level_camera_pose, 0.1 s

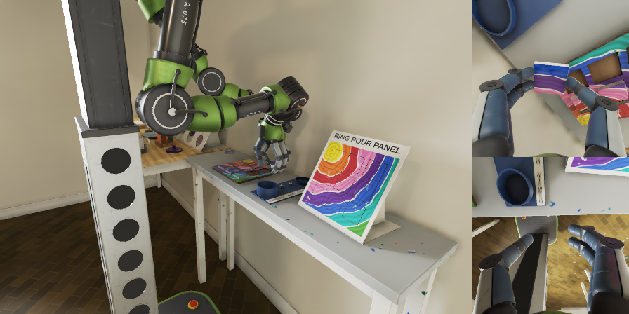R 106 266 759, 0 100 0, 60 0 -80, 55, tips 0 -37 145, 12 36 147, -12 36 147. L 182 352 1065, 11 99 6, -99 11 8, 47, tips 0 32 145, 12 -33 147, -12 -32 147. Base. Camera 420, 0 30 95, 100 0 0
R527567440500600500560500420055t500500500i500500500m500500500 L545588516511599506401511508047t500500500i500500500m500500500 B500500500

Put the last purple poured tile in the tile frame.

R526567440500600500560500420056 L542590519511599506404512476033t500491498i500508498m500508498
